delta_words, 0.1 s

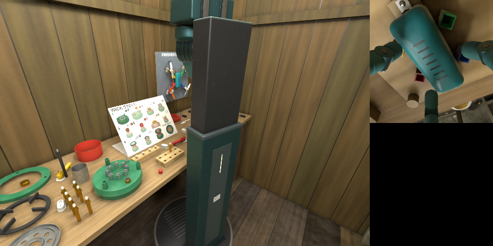R 208 483 1265, 0 100 0, 98 0 -18, 77, tips 0 -46 153, 41 24 152, -41 24 153. Base. Camera 1352, 0 40 92, 100 -1 0

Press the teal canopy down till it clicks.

R right 1 away 1 close 22t500512500i490494500m511494500 B500500500
